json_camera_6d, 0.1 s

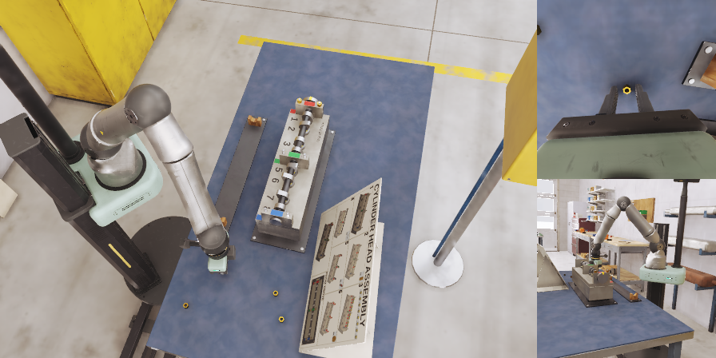R -131 253 1414, 7 51 86, 3 -86 51, 31. Base. Camera 1347, -7 -50 -86
{"arm": {"position": [-0.131, 0.253, 1.414], "rotation": [-0.997, 0.015, 0.077, 0.026, -0.862, 0.507], "gripper": 0.031}, "base": [0.000, 0.000, 0.000]}

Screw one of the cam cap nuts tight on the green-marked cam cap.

{"arm": {"position": [-0.130, 0.254, 1.417], "rotation": [-0.997, 0.017, 0.077, 0.024, -0.861, 0.508], "gripper": 0.031}, "base": [0.000, 0.000, 0.000]}
